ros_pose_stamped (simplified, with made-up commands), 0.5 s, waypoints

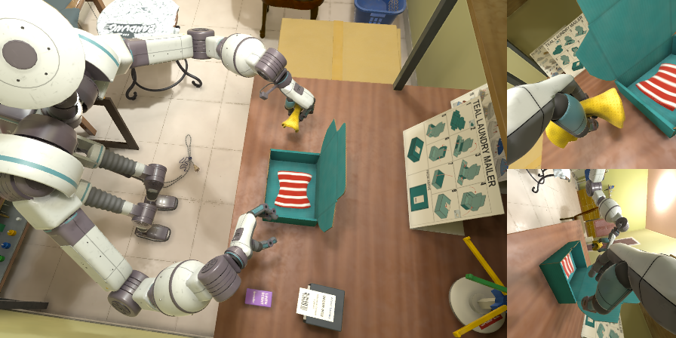R 743 -220 951, 68 28 -68, -20 96 19, 50, tips 22 23 153, 30 93 155, 5 93 155. L 805 240 901, 1 0 -100, -99 15 -1, 0, tips 21 -42 153, 30 -62 154, 6 -63 154. Base. Camera 750 -447 1881, -8 41 -91, 99 12 -3
right_pose: {position: {x: 0.7426, y: -0.2201, z: 0.9512}, orientation: {x: -0.059, y: 0.915, z: 0.128, w: 0.378}}
right_gripper: {position: 0.0497}
right_thumb: {thumb_x: 0.0215, thumb_y: 0.0229, thumb_z: 0.1533}
right_index: {index_x: 0.0298, index_y: 0.0929, index_z: 0.1545}
right_middle: {middle_x: 0.0055, middle_y: 0.0931, middle_z: 0.1547}
left_pose: {position: {x: 0.8050, y: 0.2396, z: 0.9006}, orientation: {x: -0.653, y: 0.757, z: -0.006, w: 0.004}}
left_gripper: {position: 0.0000}
left_thumb: {thumb_x: 0.0209, thumb_y: -0.0423, thumb_z: 0.1532}
left_index: {index_x: 0.0295, index_y: -0.0621, index_z: 0.1542}
left_middle: {middle_x: 0.0059, middle_y: -0.0628, middle_z: 0.1542}
base: {forward: 0.0000, left: 0.0000, turn_left: 0.000}

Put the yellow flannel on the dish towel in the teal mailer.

right_pose: {position: {x: 0.7432, y: -0.2206, z: 0.9507}, orientation: {x: -0.059, y: 0.915, z: 0.128, w: 0.377}}
right_gripper: {position: 0.0503}
right_thumb: {thumb_x: 0.0217, thumb_y: 0.0230, thumb_z: 0.1533}
right_index: {index_x: 0.0298, index_y: 0.0929, index_z: 0.1546}
right_middle: {middle_x: 0.0055, middle_y: 0.0935, middle_z: 0.1549}
left_pose: {position: {x: 0.8116, y: 0.0416, z: 0.8985}, orientation: {x: -0.692, y: 0.722, z: -0.005, w: 0.000}}
left_thumb: {thumb_x: 0.0213, thumb_y: -0.0427, thumb_z: 0.1530}
left_index: {index_x: 0.0295, index_y: -0.0622, index_z: 0.1547}
left_middle: {middle_x: 0.0059, middle_y: -0.0630, middle_z: 0.1536}
base: {forward: 0.0001, left: 0.0000, turn_left: 0.000}
